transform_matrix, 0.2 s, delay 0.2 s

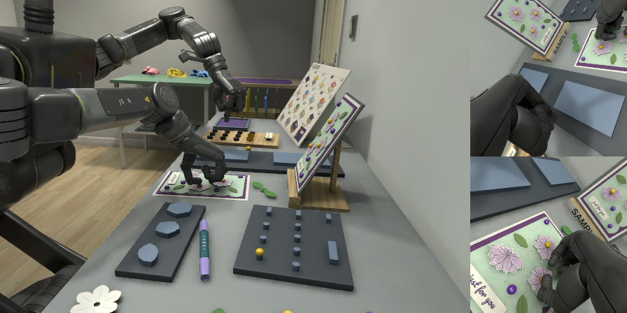R 492 -115 9, 0 0 -100, 90 44 0, 5, tips 18 32 106, 18 62 108, 6 43 74, -10 40 66, -22 39 59. L 503 138 113, 0 -1 -100, -82 57 0, 0, tips 21 -44 80, 18 -46 124, 7 -44 75, -10 -40 66, -22 -39 60. Base. Camera 644 -815 325, -11 94 -32, 99 13 3
right matrix: -0.442 0.897 0.004 0.492 0.897 0.442 -0.003 -0.115 -0.005 0.002 -1.000 0.009; gripper: 0.005; thumb: 0.018 0.032 0.106; index: 0.018 0.062 0.108; middle: 0.006 0.043 0.074; ring: -0.010 0.040 0.066; little: -0.022 0.039 0.059
left matrix: -0.573 -0.820 0.002 0.503 -0.820 0.573 -0.005 0.138 0.003 -0.005 -1.000 0.113; gripper: 0.000; thumb: 0.021 -0.044 0.080; index: 0.018 -0.046 0.124; middle: 0.007 -0.044 0.075; ring: -0.010 -0.040 0.066; little: -0.022 -0.039 0.060
base: 0.000 0.000 0.000

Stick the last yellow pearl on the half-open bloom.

right matrix: -0.438 0.899 0.003 0.495 0.899 0.438 -0.004 -0.119 -0.005 0.000 -1.000 0.020; thumb: 0.018 0.031 0.106
left matrix: -0.573 -0.820 0.002 0.503 -0.820 0.573 -0.007 0.138 0.005 -0.005 -1.000 0.113; thumb: 0.021 -0.045 0.081; index: 0.017 -0.048 0.124; little: -0.022 -0.038 0.060
